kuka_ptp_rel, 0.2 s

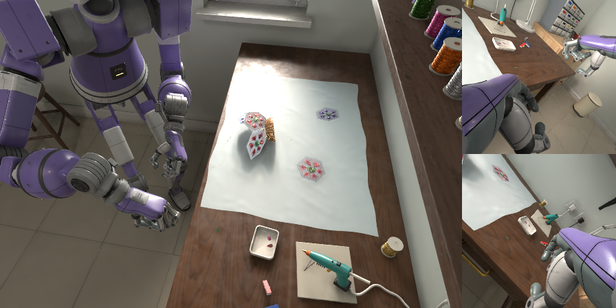R joints 68 42 -42 105 51 -61 -12, 571 -136 880, 27 -8 -96, 61 79 11, 26, tips 16 18 106, 16 75 108, 7 43 74, -10 40 66. L joints 10 4 -24 130 12 -53 63, 382 -54 837, 14 -86 -48, -95 -26 19, 11, tips 17 -28 106, 18 -65 108, 6 -44 74, -10 -40 66. Torso joints 406. Camera 956 -173 1590, -52 36 -78, 57 82 -1

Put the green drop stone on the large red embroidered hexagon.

R: PTP_REL {A1 -3.73, A2 7.07, A3 3.60, A4 2.01, A5 5.04, A6 4.00, A7 -2.51}
R: GRIP(25.8)
L: PTP_REL {A1 7.90, A2 -0.41, A3 -2.51, A4 0.15, A5 -8.55, A6 -11.67, A7 7.88}
L: GRIP(10.7)
